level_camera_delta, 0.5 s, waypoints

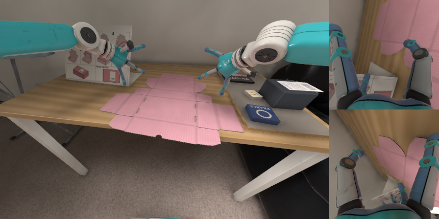R 205 181 462, -24 62 75, -90 15 -41, 108, tips 0 -61 123, 96 0 108, 0 61 124, -96 0 108. L -138 177 530, 53 61 59, 66 14 -74, 108, tips 0 61 123, 96 0 109, 0 -61 123, -96 0 109. Base. Head 2 40. Camera 1035, 0 64 77, 100 0 0

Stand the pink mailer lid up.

R500530501501500500469t500512500i499500501m500479500r501500501 L500532500500500500469t500488500i499500500m500521500r501500500 B500500500
